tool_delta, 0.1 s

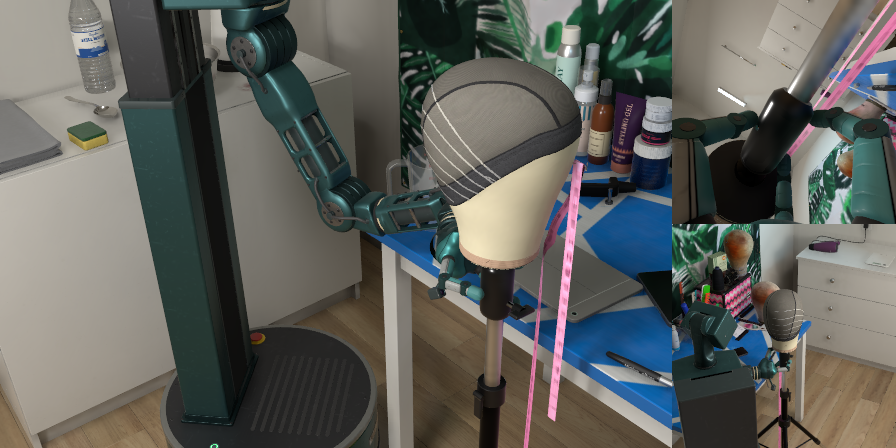R 208 698 966, 39 3 -92, 92 0 39, 65, tips 0 -41 146, 35 20 148, -35 20 148. Camera 833, -3 51 86, 100 6 0

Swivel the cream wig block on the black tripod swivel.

R500501499500500500481t500510502i487492499m513492499
